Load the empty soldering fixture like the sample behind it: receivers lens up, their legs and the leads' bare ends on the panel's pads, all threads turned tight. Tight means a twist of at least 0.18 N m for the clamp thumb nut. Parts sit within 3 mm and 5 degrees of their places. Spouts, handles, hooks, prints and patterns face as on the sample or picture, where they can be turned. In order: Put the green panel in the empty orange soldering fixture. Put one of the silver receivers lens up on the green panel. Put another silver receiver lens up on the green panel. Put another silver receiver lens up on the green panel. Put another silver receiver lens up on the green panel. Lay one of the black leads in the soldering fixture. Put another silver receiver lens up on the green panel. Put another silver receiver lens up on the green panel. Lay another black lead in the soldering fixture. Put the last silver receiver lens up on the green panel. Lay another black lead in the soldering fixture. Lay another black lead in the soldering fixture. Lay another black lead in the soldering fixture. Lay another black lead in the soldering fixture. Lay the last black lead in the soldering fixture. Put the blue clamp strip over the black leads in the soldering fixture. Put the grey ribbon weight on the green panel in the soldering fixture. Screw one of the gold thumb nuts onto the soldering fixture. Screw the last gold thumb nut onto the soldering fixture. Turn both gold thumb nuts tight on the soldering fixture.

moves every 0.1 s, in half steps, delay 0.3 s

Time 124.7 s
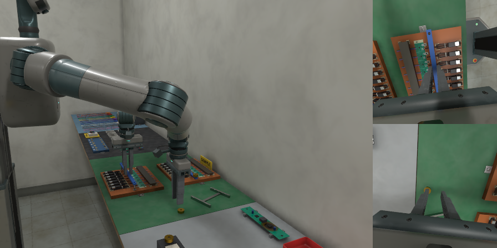C513 R494631500500600501457499590038e486526425 L436628558500600500409500458013e418545640

R499510497
hold
hold
hold
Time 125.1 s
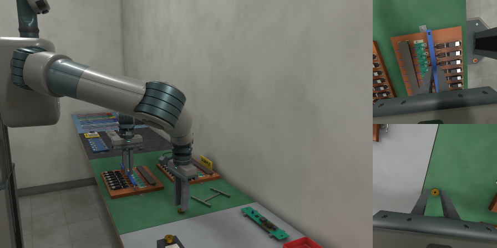C513 R497634496499600500446499584038e484526422 L436628558500600500409500458013e418545640

hold
hold
R497498503 L499500504
R496496505
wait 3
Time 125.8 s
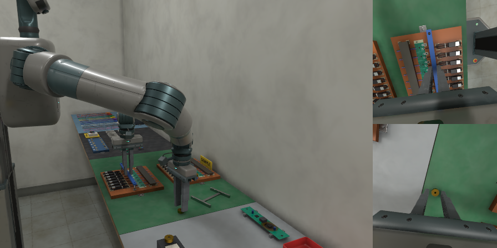C513 R497635496500600500446500584038e484526422 L436628558500600500409500458013e418545640

R498500499 L497500501
R500504500 L496504500
R500508500 L496512500
R497512501 L497518501
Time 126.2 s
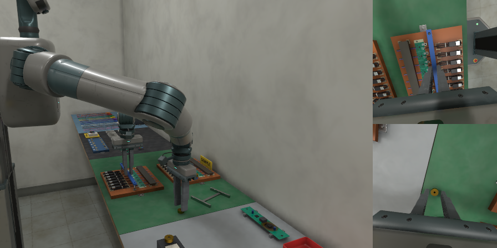C513 R497634496500600500446500584038e484526423 L436628559500600500409500458013e417545640

R497514501 L497522501
R497514501 L498522499
R497510501 L498518499
R497506501 L497512501
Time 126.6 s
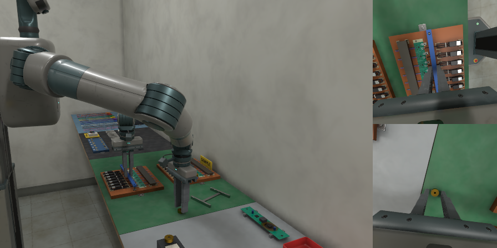C513 R497636496500600500446500584038e484527423 L436631559500600500409500458013e417546640

L497506501
R497500501501500498462 L497502501500500500510
L497500501502500501506
hold
